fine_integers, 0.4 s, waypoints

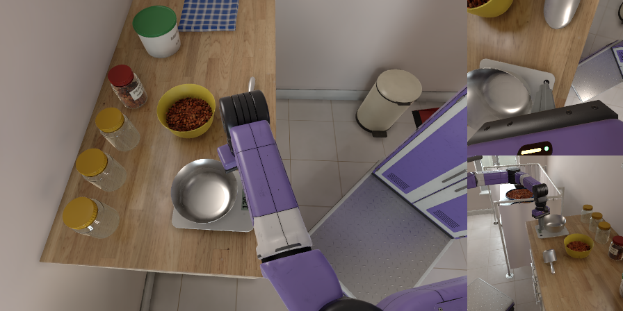R 525 -490 80, 0 0 -100, -95 33 0, 0. Camera 691 -299 710, -25 -35 -90, -75 66 -5
52539,-49006,7993,18234,-25569,-5,0

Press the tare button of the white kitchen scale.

52660,-49220,5056,18103,-25669,122,36
